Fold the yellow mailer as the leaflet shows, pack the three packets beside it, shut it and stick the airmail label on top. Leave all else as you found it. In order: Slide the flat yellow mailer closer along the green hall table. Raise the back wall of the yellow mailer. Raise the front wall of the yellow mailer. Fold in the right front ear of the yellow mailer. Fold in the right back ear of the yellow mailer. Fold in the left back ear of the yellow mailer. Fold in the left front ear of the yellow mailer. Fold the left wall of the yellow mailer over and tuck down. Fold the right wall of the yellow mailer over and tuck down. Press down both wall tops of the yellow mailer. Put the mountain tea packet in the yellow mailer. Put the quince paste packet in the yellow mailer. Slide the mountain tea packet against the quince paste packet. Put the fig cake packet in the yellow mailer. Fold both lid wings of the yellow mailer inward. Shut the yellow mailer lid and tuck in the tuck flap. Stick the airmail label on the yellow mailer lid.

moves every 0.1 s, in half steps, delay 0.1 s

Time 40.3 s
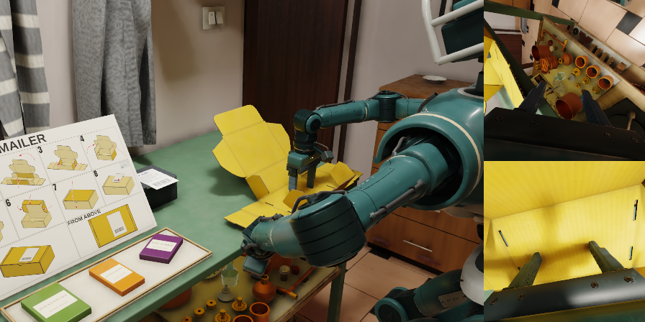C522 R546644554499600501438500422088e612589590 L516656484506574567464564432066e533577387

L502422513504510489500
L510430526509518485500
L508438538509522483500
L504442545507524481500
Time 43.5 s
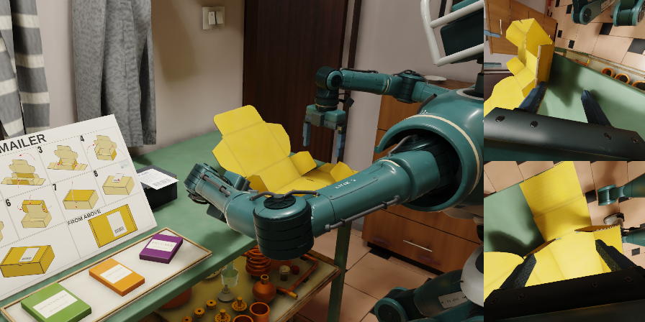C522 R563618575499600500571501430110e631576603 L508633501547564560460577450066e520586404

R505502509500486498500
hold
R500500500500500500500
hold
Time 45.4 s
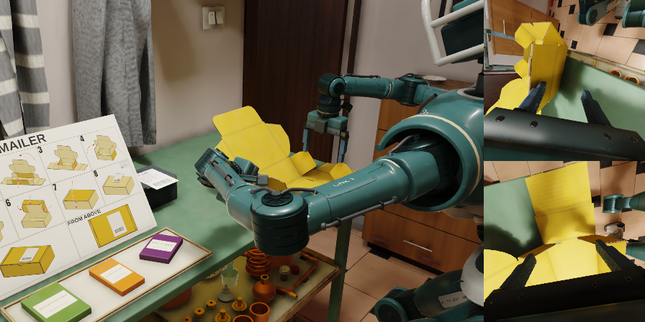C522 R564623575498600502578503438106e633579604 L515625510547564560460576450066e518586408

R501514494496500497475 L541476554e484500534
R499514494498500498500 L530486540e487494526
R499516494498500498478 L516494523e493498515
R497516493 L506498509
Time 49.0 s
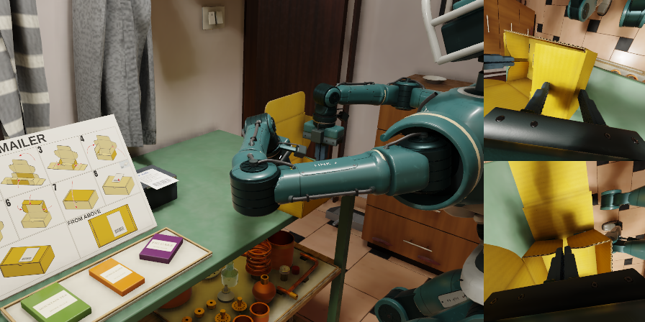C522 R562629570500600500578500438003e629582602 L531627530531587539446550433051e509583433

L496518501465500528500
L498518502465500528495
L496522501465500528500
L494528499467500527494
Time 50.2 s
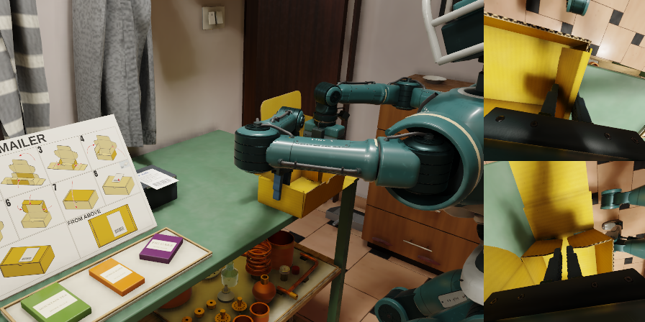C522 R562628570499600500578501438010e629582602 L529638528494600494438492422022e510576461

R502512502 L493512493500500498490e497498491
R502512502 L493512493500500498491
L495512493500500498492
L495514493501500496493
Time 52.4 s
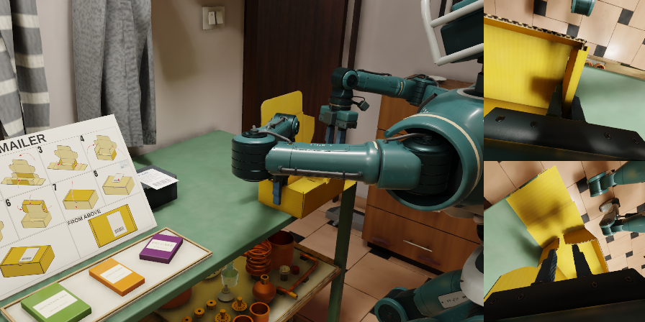C522 R572619574490599488552495415029e646580607 L529641527499600500436500423010e509578455

R560498517474564512505
R560508515472562511500
R564516515468564511505
R569526514466566510500
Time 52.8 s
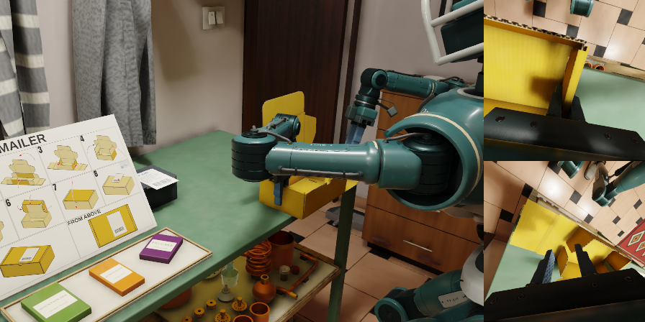C522 R586618577471593478505478403039e674582607 L529641526499600500435500424010e509577455

R569536512465568512505
R569544512465566512500
R567550512468562511505
R557556510472556509500
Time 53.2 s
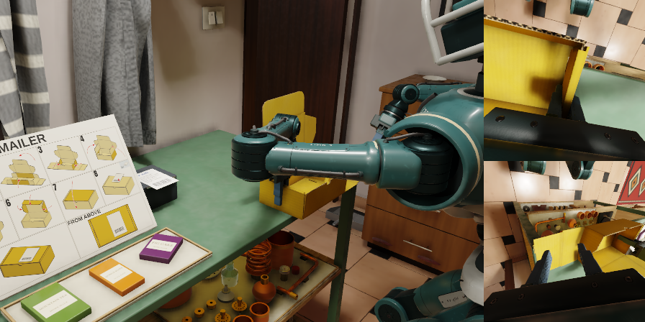C522 R602626581449583475462452421049e704578595 L529641526499600500435500424010e509577455

R545560510476546508505
R531562508483532505500
R519568505491518503505
R508586503496508501500
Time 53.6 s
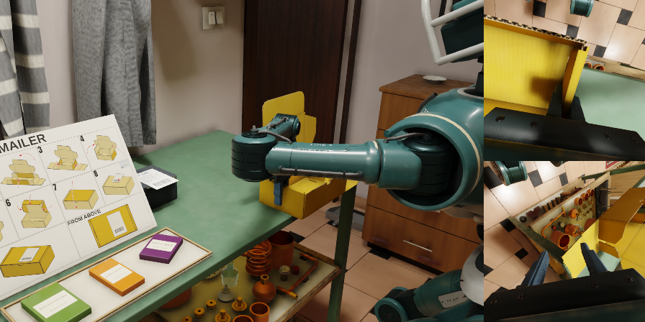C522 R612639583436575481442437449059e716570585 L529641526499600500435500424010e509577455

R497600504
R488582508
R481548517
R468522529
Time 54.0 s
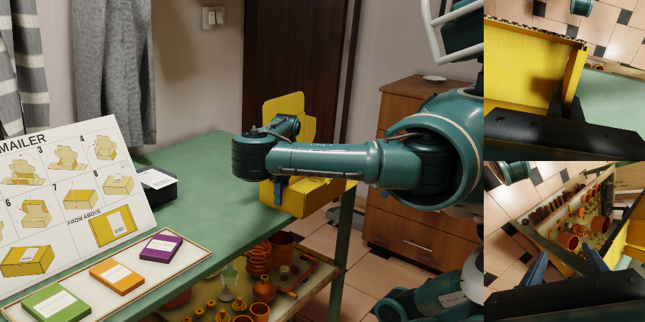C522 R612659584435574482440436452064e709578592 L529641526499600500435500424010e509577455

R462510534500500500503
R473502524
hold
hold
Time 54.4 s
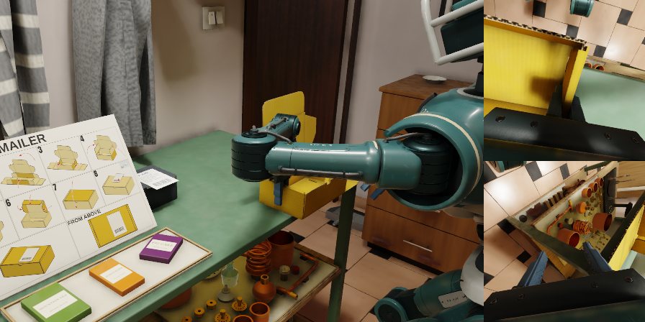C522 R606661590435574481440436452067e705582594 L529641526499600500435500424010e509577455

hold
hold
hold
R501472504
R501442508498498500500
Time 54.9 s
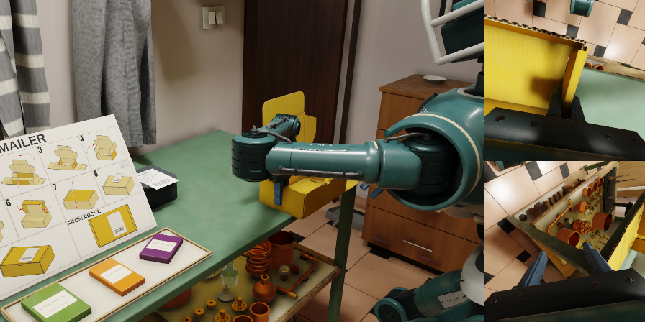C522 R606661590435574481440436452067e705582594 L529641526499600500435500424010e509577455

R497428506494496499500
R490424500492492501500
R481428493487486504500
R470434487481480505500
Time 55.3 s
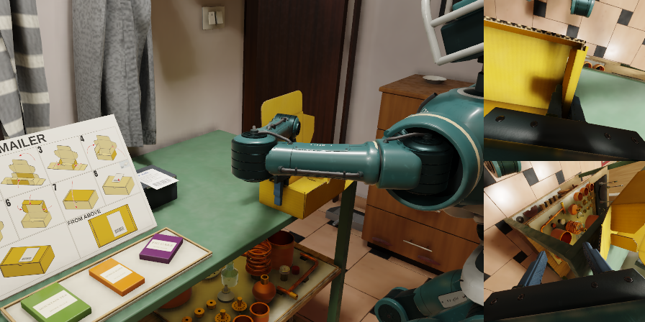C522 R605644590436573475443433452067e708577592 L529641526500600501436500423010e509578455

R456440486479476504500
R445444488479474502500e447526535
R441450490484474499500e432522539
R435456489488476498500 L503512496498504500500
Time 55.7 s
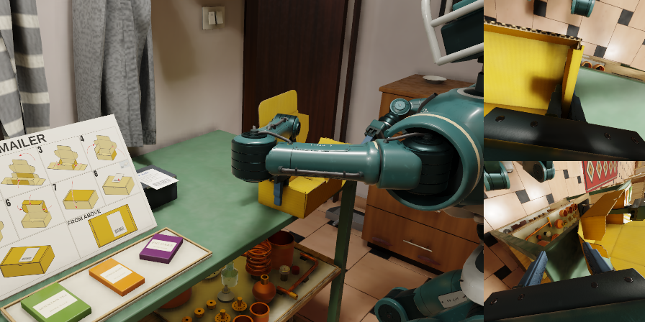C522 R595631588441566453453425453067e701581597 L529641526500600501436500423011e509578454

R434464484491482496500 L505510497498504500507
R432468480494486497500
R434476470496492497500
R436482460498496500496
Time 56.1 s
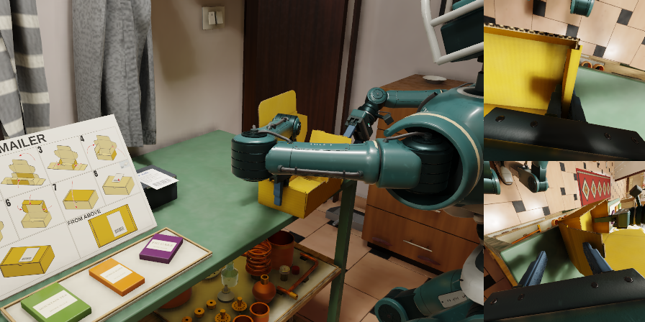C522 R581623583450564442458423451067e685585604 L529641526499600500436499423011e509577455

R445486458
R454490459500502500485e456496508
R469488468
R481486478500500500478
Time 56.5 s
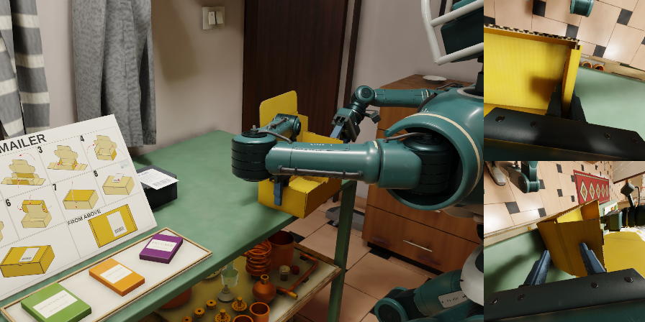C522 R569620574451564441458423451049e673586607 L529641526499600500436499423011e509577455

R488486486
R488486488500500500478
R490488490
R491494492500500500507
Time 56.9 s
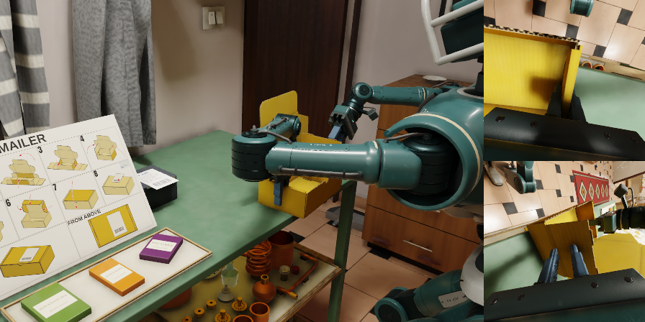C522 R567616571451564441458423451016e668585608 L529641526499600500436499423011e509577455

R491504492
R492514490500500500525
R492524490502500500500
R492530490505500497517
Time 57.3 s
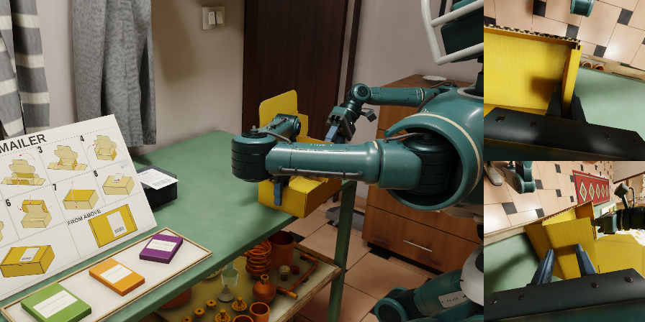C522 R565618569451564441458423451042e667586608 L529641526499600500436500423011e509577455

R490534488514500488500
R490534488524500480500
R493530493531500473500
R496524497536500470496
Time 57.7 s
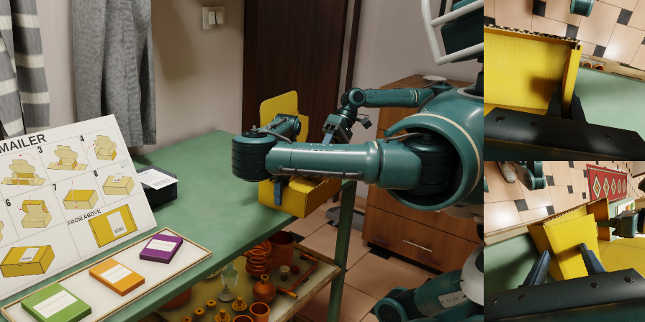C522 R563625567459576450451435442055e661585608 L529641526499600500436499423011e509577455

R498518502538502470500
R498516502535502472496e432460492
R498516502535500472500e431462490
R500518502535498472495e430470484
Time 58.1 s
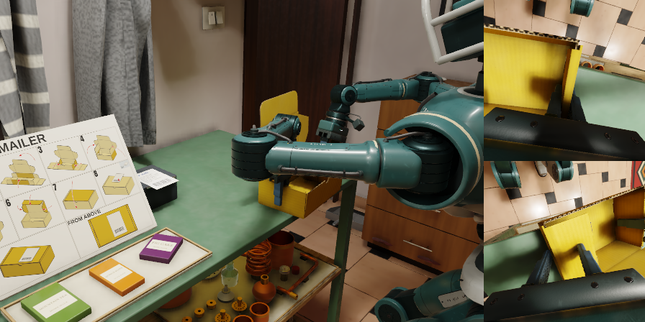C522 R563628567478594474439466429048e647577607 L529641526499600500436499423011e509577455

R502522502533500471500e427472477
R503526505533500471494
R507534507531500473500
R508538510524500478490
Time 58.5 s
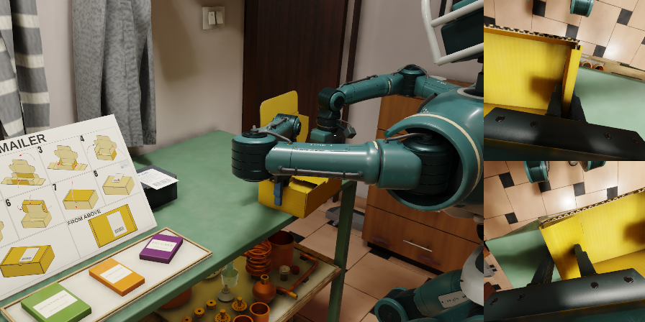C522 R563633568499600499435499424037e632571603 L529641526499600500436499423011e509578455

R508528510515500486493
R507516505503500494494
R505512505
R507512507498500500490
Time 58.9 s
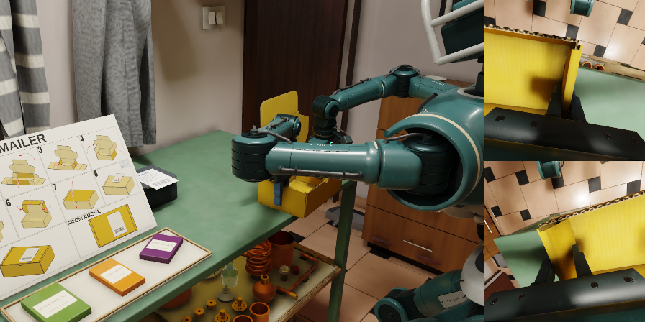C522 R564637569506600508436510424028e625571600 L529641526499600500436500423011e509577455

R507512507498500500490
R507514507498502500490
R507514507498502500490
R507514507496504497490
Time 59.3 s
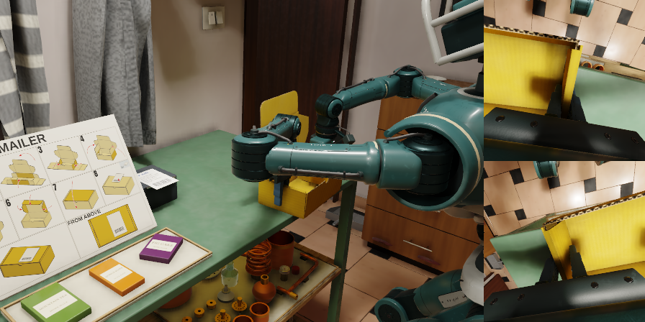C522 R564636569502600504436504423018e628571602 L529641526499600500436499423011e509577455

R507514507496504497492
R507514505496502499493
R505516505498502500494
R504514503498504498495
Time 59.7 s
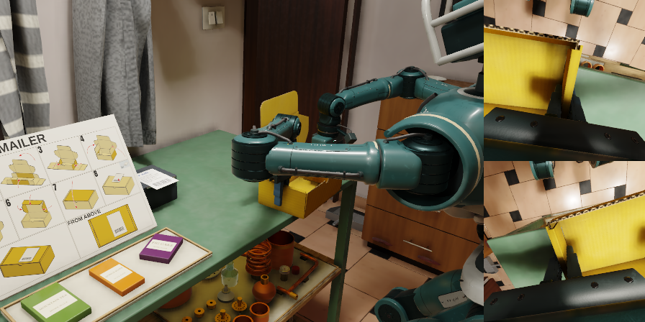C522 R565636570499600500436499423010e632573603 L529641526499600500436499423011e509578455

R504514503498504498495
R504514503498504498495
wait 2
R501504504498498498507 L500502500500498498500
R497494506498494498500 L497492504500492498500
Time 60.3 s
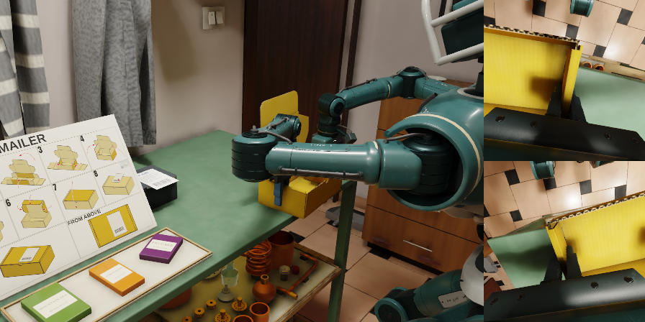C522 R565636570499600500437500422009e632573603 L529641526499600500436499423011e509578455

R492488509498496500500 L490486508498492498500
R485484514500498500507 L480484519
R474490530500504500500 L465488538500504500507
R468496543500508500500 L454494555502508500500
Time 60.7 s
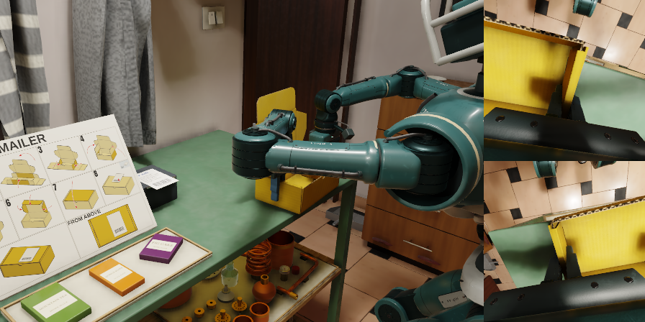C522 R562634573500600500439500421009e631572603 L526638530500600499439499420010e509577457

R470498541500508500500 L456496555502510500500
R478498533500506500500 L464498544502508500500
R489500518 L479498525
hold
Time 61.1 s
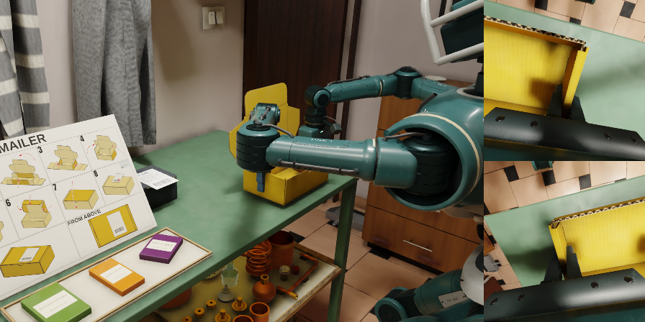C522 R557633581500600499435499424009e629572602 L517638540500600499435500424010e511577465

R500500500
hold
hold
B500503500
B500510500
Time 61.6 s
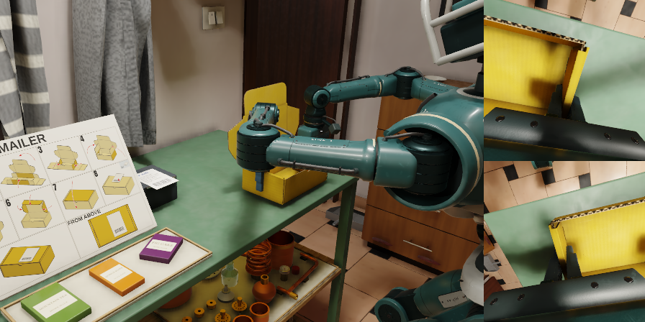C522 R556633581499600500435499424009e628572602 L517638540500600500435500424010e511577466

B500517500
B500523500
B500528500
B500531500
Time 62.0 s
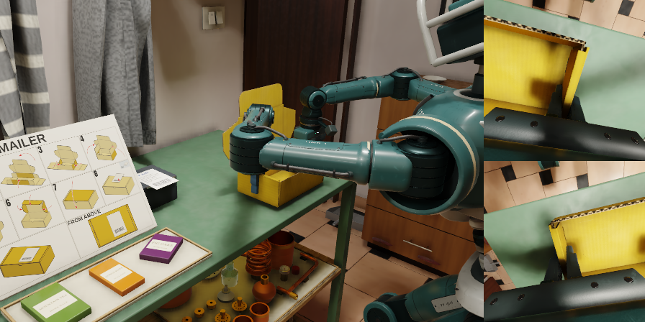C522 R552633576499600500435499424009e624572596 L513637535500600500435500424010e507577461

B500532501
B500532501
B500530500
B500527500
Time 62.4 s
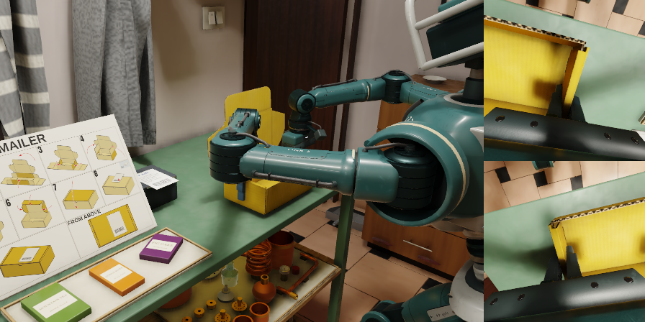C522 R542633565499600500435499424009e615572586 L503638524500600500435500424010e497577450

B500522500
B500516500
B500509500
hold
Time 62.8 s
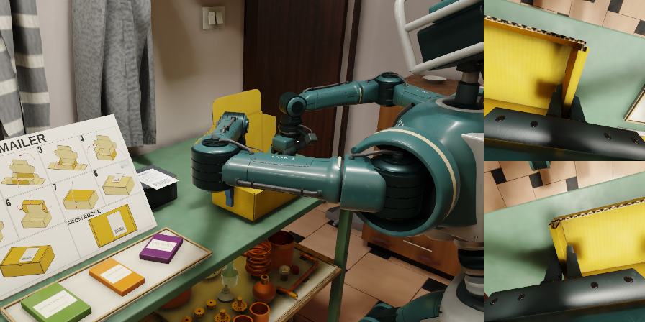C522 R536633557500600500435500424009e608572578 L496638517500600500435500424010e491577442

hold
R558504573500500500500 L558504571 B500500500
R600508625 L600508623
R541514558e542502514 L543510556e524502557
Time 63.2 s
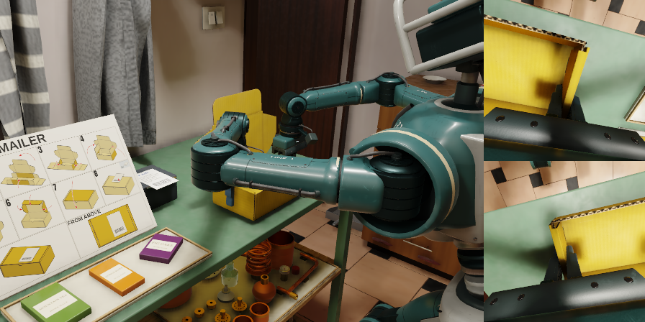C522 R540633562500600500435500424009e613573580 L500638522500600500435500424010e492578448

R449514454500500498500 L449514454
R419510419 L417514420
R442512439 L441510441
R473508471 L473504471
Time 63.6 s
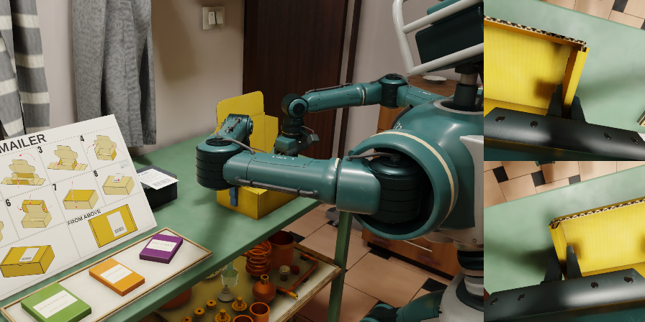C522 R535636561500600500435500424009e607574577 L496641520500600501435500424010e491579444

R490508488
L498502498
hold
R500508500502500502508 L500502500500500500508
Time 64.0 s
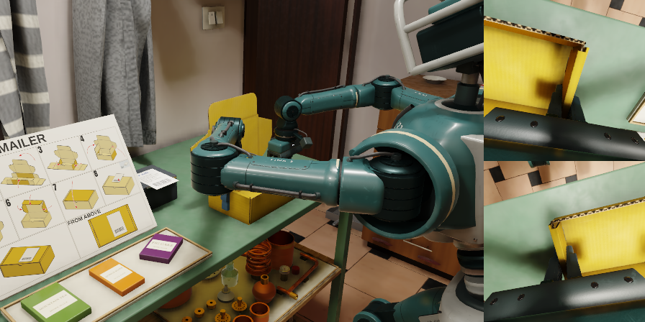C522 R533636559500600500435500424009e606575577 L494641518499600501435500424010e491579443

R496510501510500512500 L496502501508500512500
R493510507520500524500 L491502505520500524500
R490514512532498538500 L488504508532500538500
R489516518538500547500e538500515 L486502510540500548500e492498456
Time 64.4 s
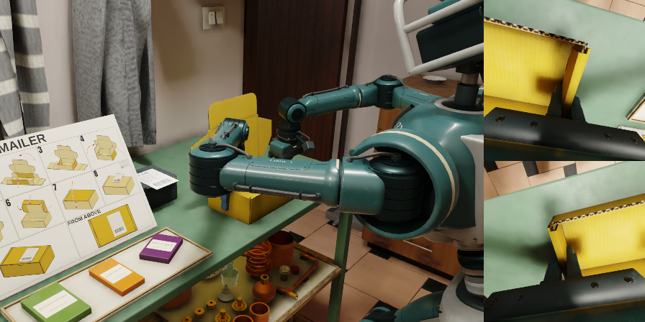C522 R532637559487599511435500424010e610574579 L493641518487599511436500423010e489579438

R489516516535500543508e528504511 L488502510537502543500e492500462
R494520513529502533500e517512507 L492504509529502533508
R497524508515502519500 L495512503517502517500
R501530504 L500520500
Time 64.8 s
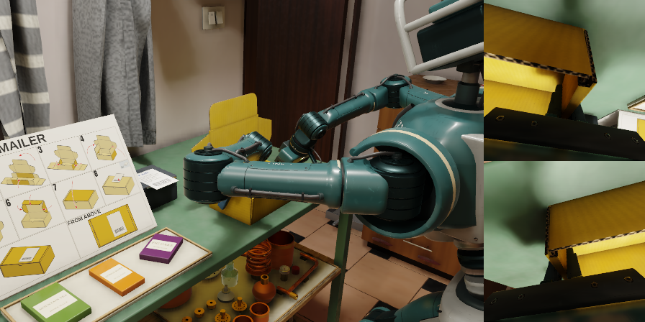C522 R530638562462587532435500424010e614574580 L491640520461587532436500423010e488579433

R502534502 L500530500
R502534502 L500534500500502500500
R501534504500500500500 L500536500
R501534504 L500536500
